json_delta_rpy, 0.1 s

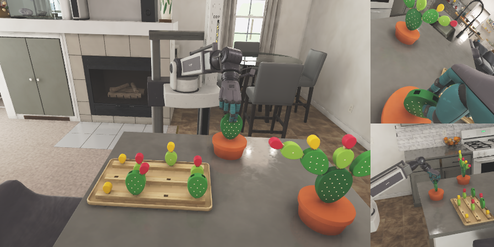R 645 98 152, -1 2 -100, 98 -20 -1, 12, tips 15 32 122, 24 58 122, 8 59 122, -8 29 64, -17 31 56. Base. Camera 1416 -187 507, -89 12 -43, 13 99 2

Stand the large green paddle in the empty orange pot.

{"arm": {"grip": 0.00, "thumb": {"thumb_x": -1.3, "thumb_y": -7.9, "thumb_z": 5.4}, "index": {"index_x": 0.6, "index_y": 4.2, "index_z": 1.5}, "middle": {"middle_x": 0.8, "middle_y": 4.0, "middle_z": 2.1}}}
